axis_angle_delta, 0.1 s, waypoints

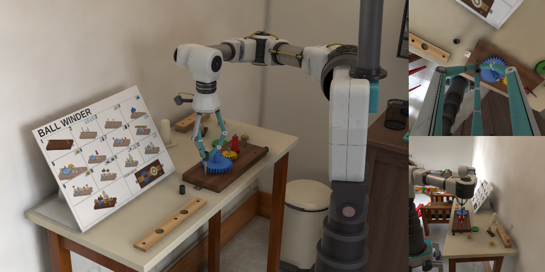R 433 -126 105, 0 0 -100, -33 -94 0, 13, tips 0 -11 199, 12 7 199, -11 8 199. Base. Camera 63 1324 869, 23 -88 -43, -97 -25 1

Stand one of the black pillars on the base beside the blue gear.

position: 0.0 0.0 -0.2; rotation: 0.68 0.50 -0.54 0.4; gripper: 0.0; thumb: 0.0 0.7 -0.3; index: -1.2 -0.6 -0.4; middle: 0.9 -0.6 -0.4
base: 0.0 0.0 0.0
